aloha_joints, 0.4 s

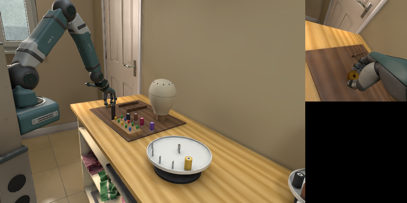R joints 4 34 124 -15 0, 562 -21 870, 0 0 -100, 100 -7 0, 28, tips 15 23 124, 24 65 126, 6 66 126. Torso joints 647. Camera -417 -800 1308, 85 42 -32, 45 -89 3
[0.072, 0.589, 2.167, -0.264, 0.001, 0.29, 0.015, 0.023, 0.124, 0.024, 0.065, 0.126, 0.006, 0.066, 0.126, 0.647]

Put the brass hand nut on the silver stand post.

[0.239, 0.425, 2.179, -0.109, -0.002, 0.13, 0.016, 0.044, 0.118, 0.023, 0.056, 0.123, 0.006, 0.057, 0.122, 0.647]
